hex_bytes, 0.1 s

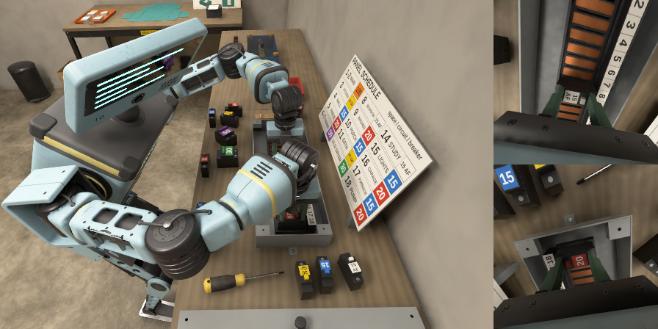R 108 631 474, 2 100 0, -100 2 -1, 43. L 107 632 728, 1 100 -1, 100 -1 1, 43. Base. Camera 1565, -2 68 73, 100 2 0

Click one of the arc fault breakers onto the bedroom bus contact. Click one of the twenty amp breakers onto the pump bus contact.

800800800800800800B4D800800800800800800B5B800800800
